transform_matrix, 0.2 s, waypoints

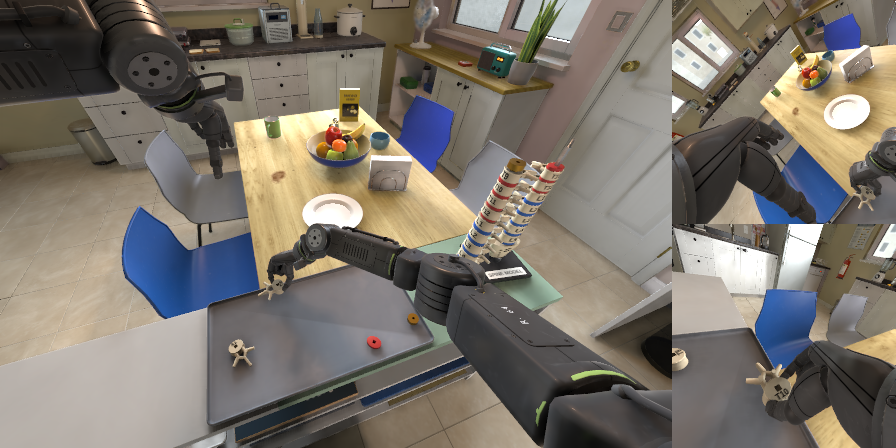R 552 86 53, -34 27 -90, 63 77 0, 17, tips 13 18 104, 12 58 105, 6 37 55, -8 33 49, -17 33 45. L 556 121 434, 0 0 -100, -100 0 0, 81, tips 13 10 103, 18 -89 104, 3 -90 105, -11 -90 102, -24 -88 86. Base. Head -8 44. Camera 136 -10 663, 71 -10 -70, -14 -99 0
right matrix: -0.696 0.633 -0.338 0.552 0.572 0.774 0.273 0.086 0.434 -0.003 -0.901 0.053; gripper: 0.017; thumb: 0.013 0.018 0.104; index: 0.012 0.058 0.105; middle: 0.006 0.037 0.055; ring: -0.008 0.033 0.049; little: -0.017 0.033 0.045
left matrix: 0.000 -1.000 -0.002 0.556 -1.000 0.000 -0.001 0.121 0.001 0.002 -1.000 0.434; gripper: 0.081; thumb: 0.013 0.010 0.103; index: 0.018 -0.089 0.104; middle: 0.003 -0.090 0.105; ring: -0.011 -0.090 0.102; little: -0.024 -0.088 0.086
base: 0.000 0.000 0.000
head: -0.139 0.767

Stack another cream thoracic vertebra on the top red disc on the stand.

right matrix: -0.501 0.828 -0.254 0.563 0.743 0.561 0.364 0.061 0.444 -0.006 -0.896 0.135; gripper: 0.002; thumb: 0.014 0.036 0.099; index: 0.015 0.042 0.100; middle: 0.006 0.037 0.053; little: -0.018 0.034 0.043
left matrix: 0.000 -1.000 -0.001 0.556 -1.000 0.000 0.000 0.121 0.000 0.001 -1.000 0.434
base: 0.000 0.001 -0.001
head: -0.141 0.767
